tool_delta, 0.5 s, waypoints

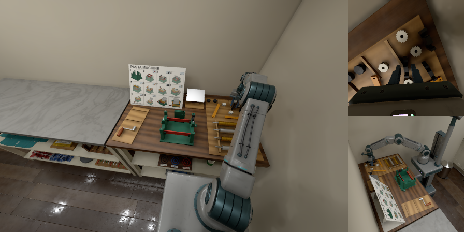R 459 613 644, 0 100 1, 84 1 -54, 28. Base. Camera 657, 0 75 66, 100 0 0

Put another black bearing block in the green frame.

R500500505499501501472 B500500500
